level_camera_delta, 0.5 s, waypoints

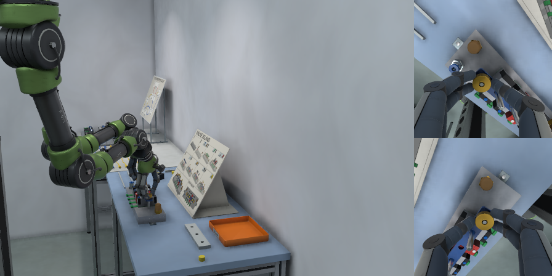R -224 561 1626, 0 100 0, -56 0 -83, 24, tips 0 -20 146, 12 21 146, -12 21 147. L -289 560 1834, -1 100 0, 84 1 -55, 24, tips 0 21 145, 12 -20 147, -12 -21 146. Base. Camera 1453, 0 21 98, 100 0 0

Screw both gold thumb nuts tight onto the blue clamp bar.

R501501497499602500481t500516493i500488496m500486495 L499500501501382500508t500504500i500496500m500497500 B500500500
